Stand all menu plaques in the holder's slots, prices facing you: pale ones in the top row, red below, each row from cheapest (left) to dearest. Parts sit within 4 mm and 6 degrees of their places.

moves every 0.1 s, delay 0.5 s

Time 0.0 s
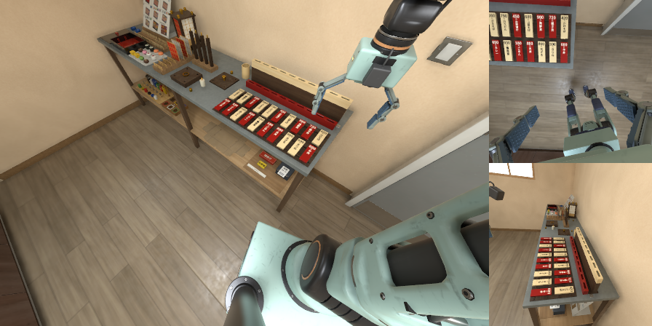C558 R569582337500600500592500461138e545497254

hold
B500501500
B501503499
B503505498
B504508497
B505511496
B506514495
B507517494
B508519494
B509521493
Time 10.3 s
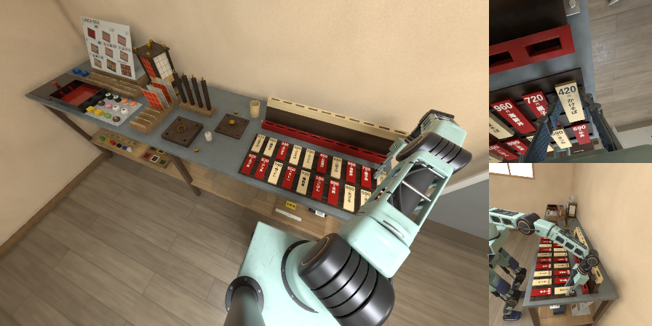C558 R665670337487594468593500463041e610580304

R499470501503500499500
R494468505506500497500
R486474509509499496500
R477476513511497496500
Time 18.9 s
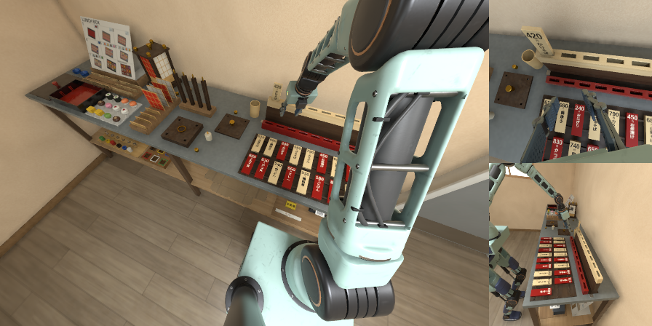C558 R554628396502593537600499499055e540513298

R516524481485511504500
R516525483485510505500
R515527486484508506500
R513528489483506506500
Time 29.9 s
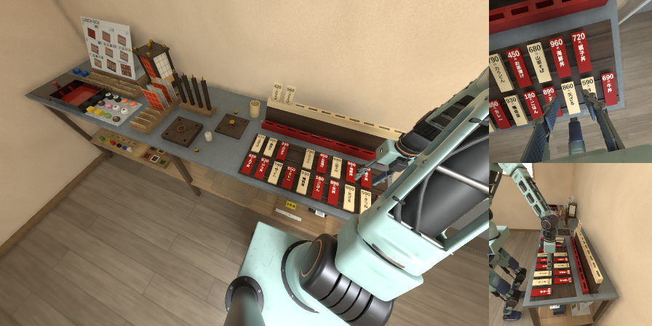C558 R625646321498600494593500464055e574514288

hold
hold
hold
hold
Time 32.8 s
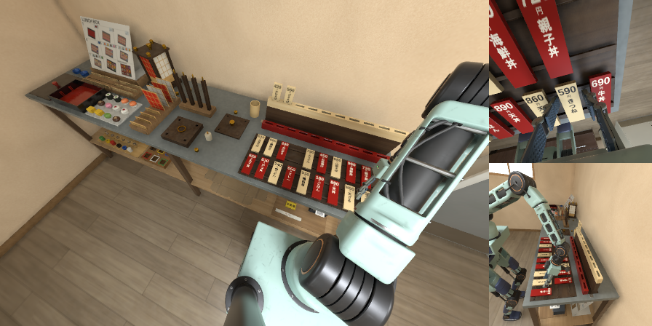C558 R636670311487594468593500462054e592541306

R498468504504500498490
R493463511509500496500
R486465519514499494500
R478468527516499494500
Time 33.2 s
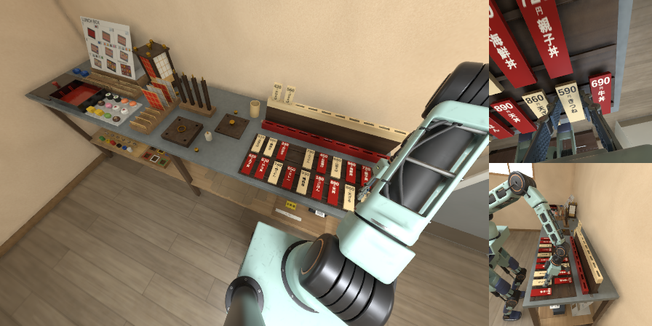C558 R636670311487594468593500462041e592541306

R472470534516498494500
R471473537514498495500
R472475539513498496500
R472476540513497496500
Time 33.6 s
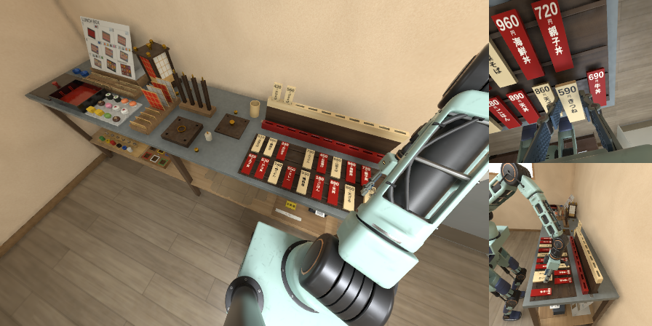C558 R634659314490596475593500462041e587530300

R472476540513497496500
R472476541513497496500
R472477541513497496500
R471477541514497496500
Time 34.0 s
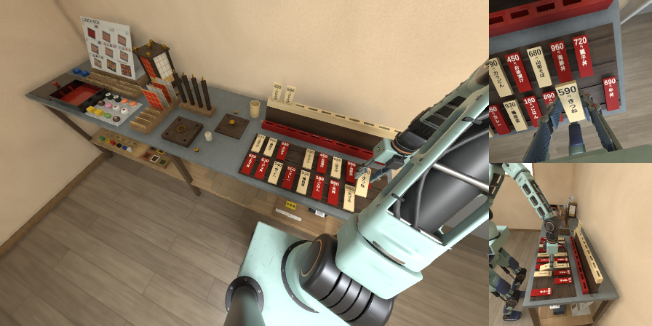C558 R622645330501600501594499465041e572512288

R472477541514497496500
R472477542514497497500
R472479542514497497500
R471479541514498497500
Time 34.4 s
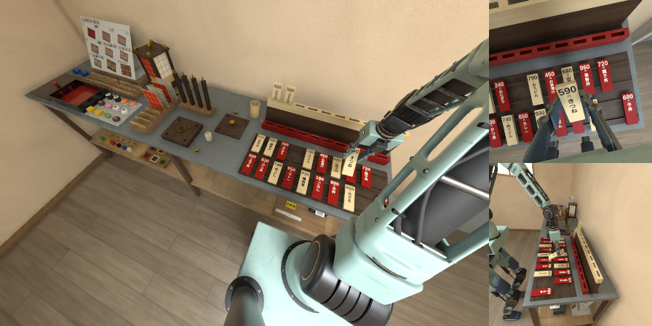C558 R609634348508598521595499469041e563507282

R470480541514498497500
R469481542515499496500
R468482542516500496500
R466485541516500497500
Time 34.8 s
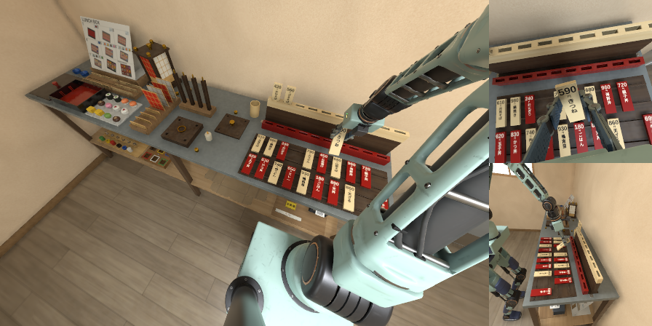C558 R598625364512592538596499473041e558504279

R468487541516501496500
R473491542517503496500e484510522
R479494542518505495500e488514527
R490498537518506495500e491517530
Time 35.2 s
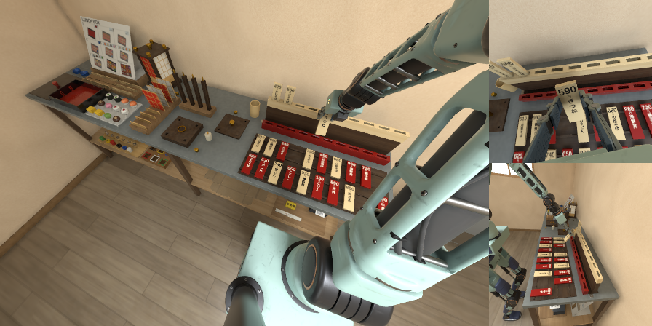C558 R584616385516579559597499475041e551504280

R499501532517506495500e493520532
R506505530515506495500e495524534
R510508527512506495500e495526534
R507509517507504497500e498520523
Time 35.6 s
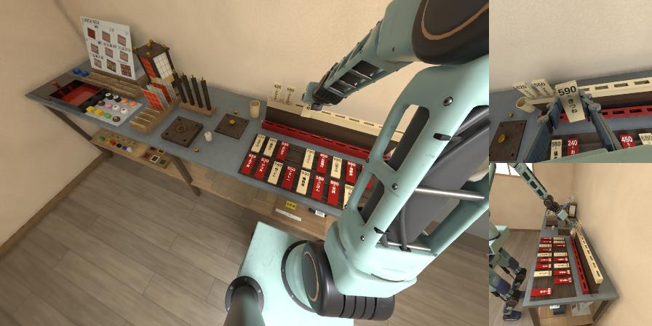C558 R572611401521563574596500473041e545506286

R503508506503502499500
R501506500
R500505499
R500504499
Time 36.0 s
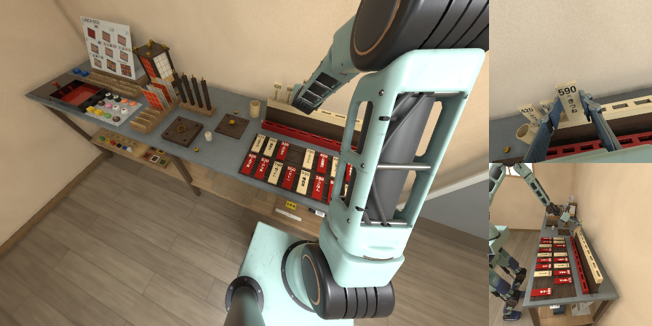C558 R570611416533541585593500464041e541515300

hold
R501501500
hold
hold
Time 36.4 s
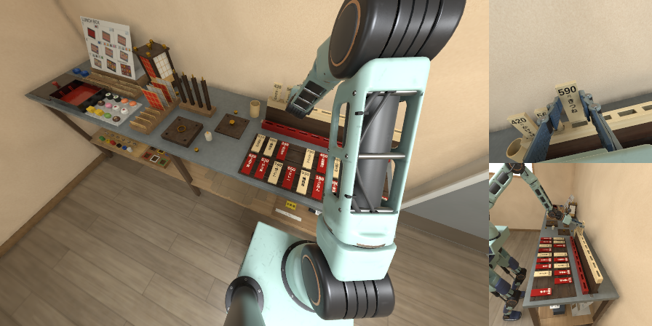C558 R572614420537535586592500460041e541521307

hold
R500501499500501499500
R499503497
R499504498
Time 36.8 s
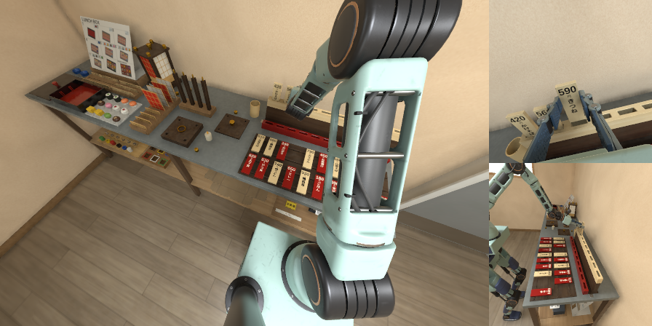C558 R572615420537535586592500460041e541521307

R500506499
R500511500
R500516500
R500519500
R500519500
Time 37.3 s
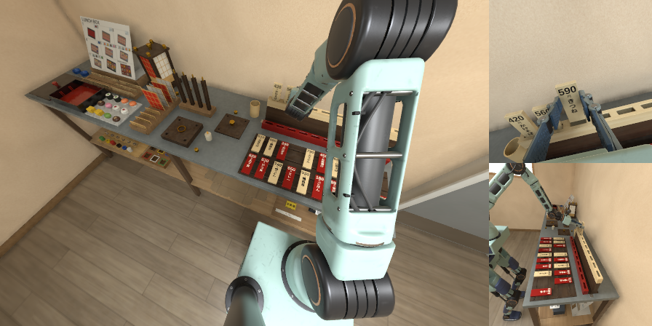C558 R572616420538535586591499459041e540521308

R500512500
hold
hold
hold
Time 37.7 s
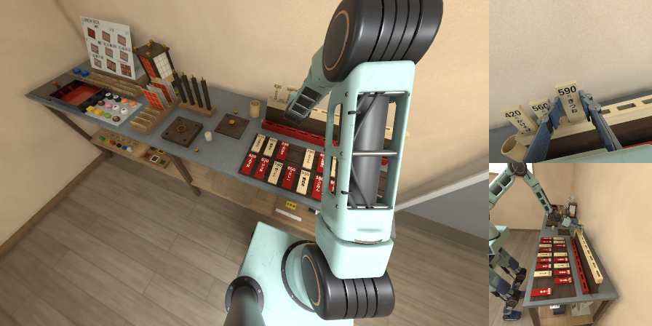C558 R572621419538534586591499459041e540525312

hold
R500501500500500500514
hold
hold
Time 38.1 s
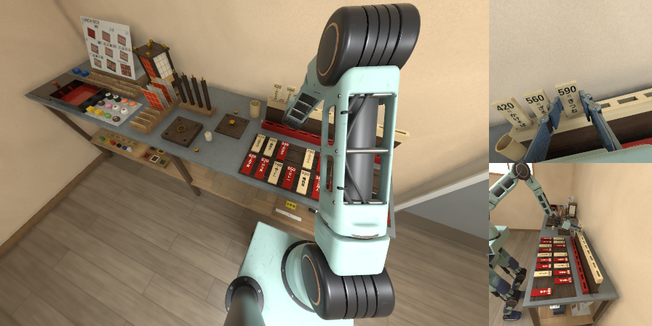C558 R572625420538534586591499459041e540527313

hold
hold
hold
hold
hold
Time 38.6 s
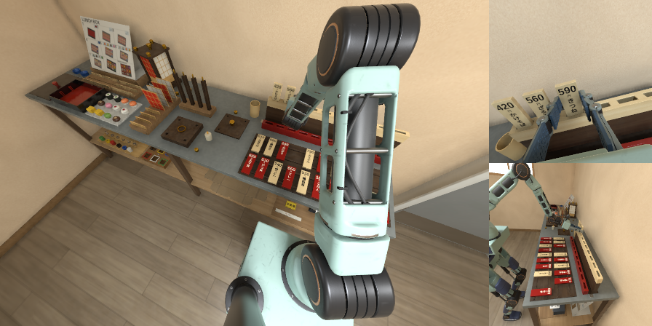C558 R572626419538534586591499459047e540527314

hold
R496498489495499502500
R491497478490496504500
R490494477488493504500
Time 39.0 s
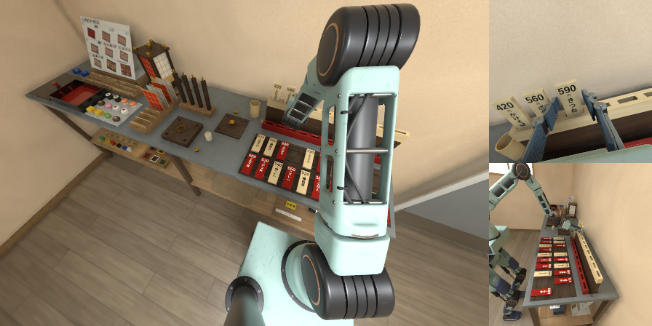C558 R572626419538534586591499459055e540527313

R491496481486491504500
R489497484486489505500
R487497484486488504500
R485496488485488503500
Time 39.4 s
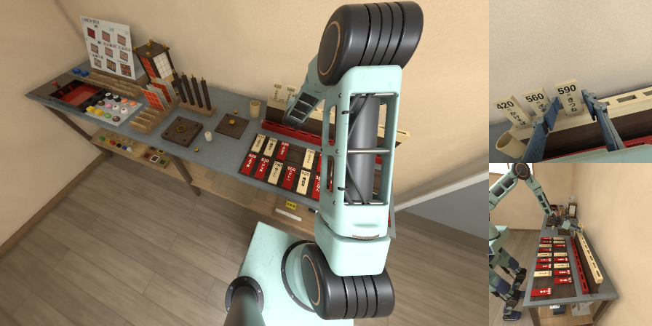C558 R572626417538537585592499460055e540525311

R483496492485488503500
R482497493485490502500
R480498494484491501500
R476500494483494501500
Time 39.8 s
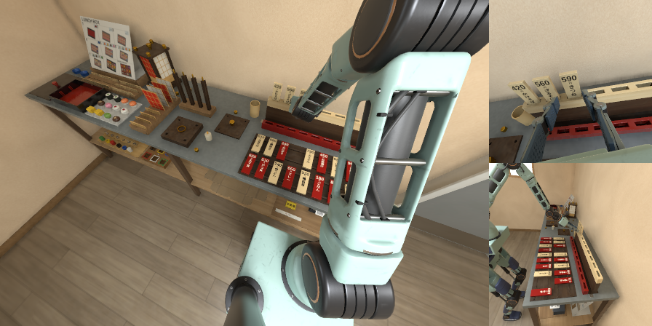C558 R567624409524556580596499473055e545515300

R476503492482497501500
R474510491481500501500
R475517491481503501500
R475523492482505501500
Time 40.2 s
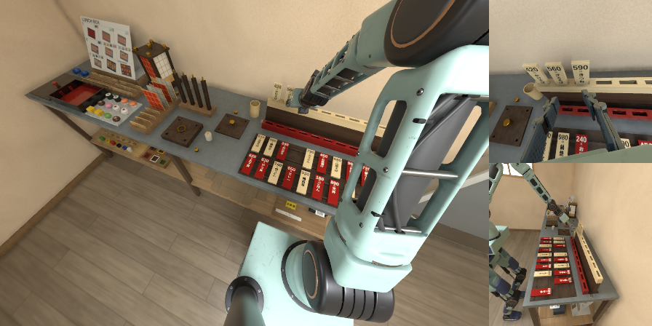C558 R560622404508573568599498490055e547511294

R477525492483506501500
R477526491483507502500
R478526492484508502500
R477526493484509503500
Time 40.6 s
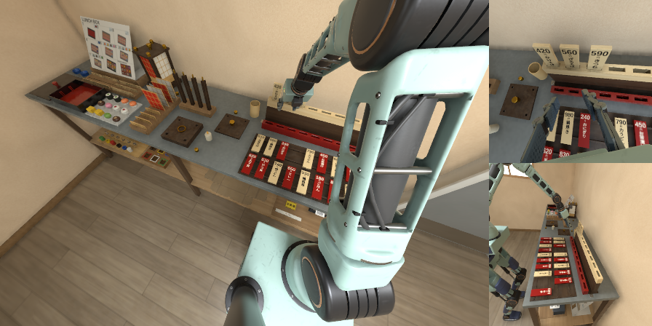C558 R549624401503588546600499496055e538513297

R478526494484509504500
R480526495484508505500
R482526497484508505500
R486527499484508505500
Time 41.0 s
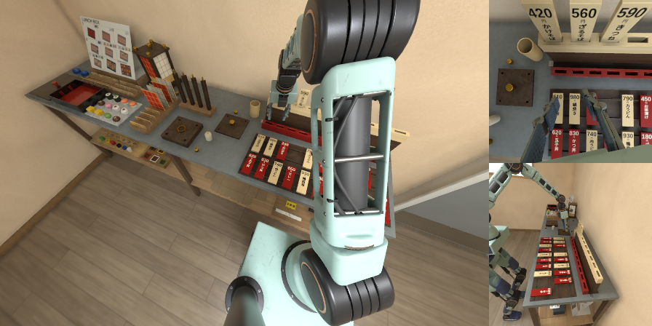C558 R537635397504598518599499486055e528525310

R490527500485508506500
R495525501486506506500
R498522501489504506500
R499514500494502504500
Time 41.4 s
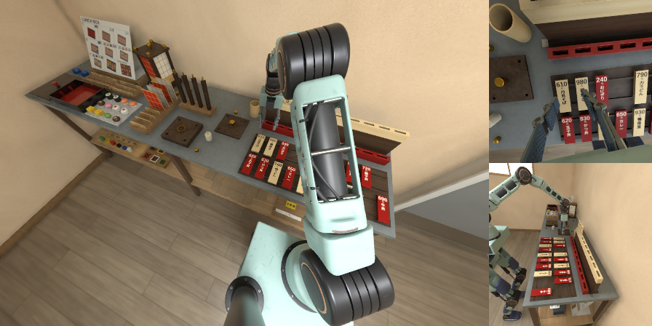C558 R529645395500600496597499474055e526537319

hold
hold
hold
hold
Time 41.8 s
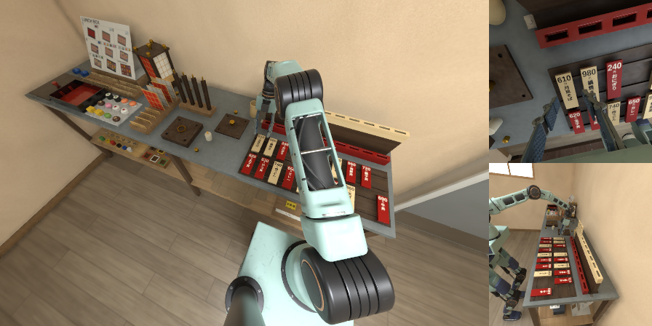C558 R524658395490595471593499463055e532566333

R498509501
R497519502
R497524502
R499521501
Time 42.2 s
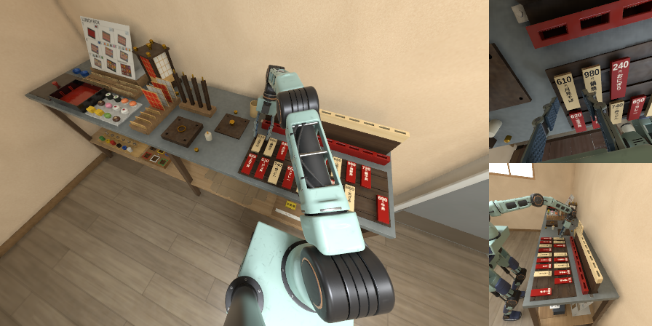C558 R524660395487594468593500462055e533569333

R500513500
hold
hold
hold
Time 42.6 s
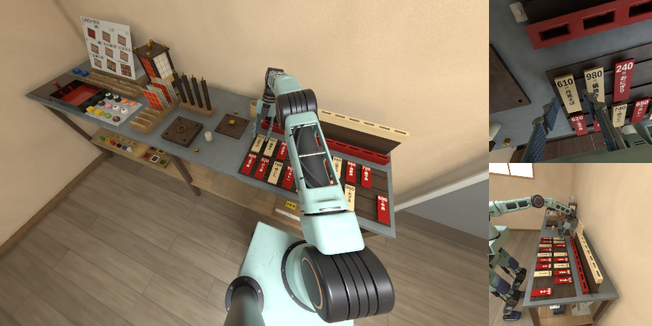C558 R523664395487594468593500462055e533572334

R500500500500500500460
R500500500500500500460
R500500500500500500460
R500500500500500500460
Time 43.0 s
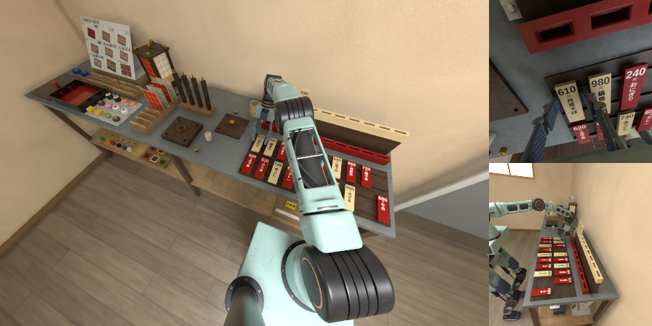C558 R523670395487594468593500462055e533577334

R500500500500500500490
R500500500500500500490
R500491500500500500490
R500476500501500499500
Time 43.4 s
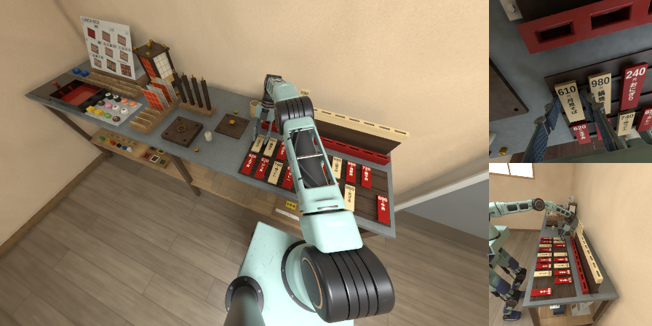C558 R523670395487594468593500462044e533577334

R502467501505499498500
R506469501510498496500
R510472500513497494500
R516471499515496494500
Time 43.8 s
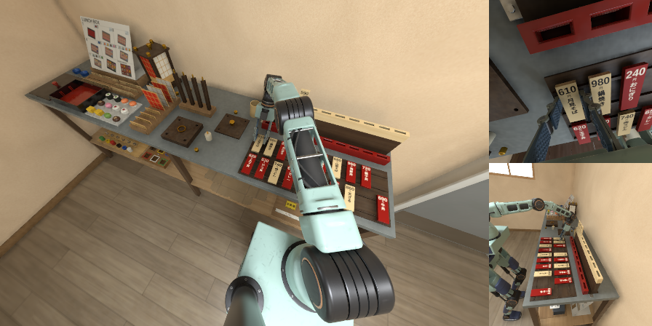C558 R523670395487594468593500462041e533575334

R521470499516496494500
R526470500515496494500
R529470501515496494500
R530470501516496494500
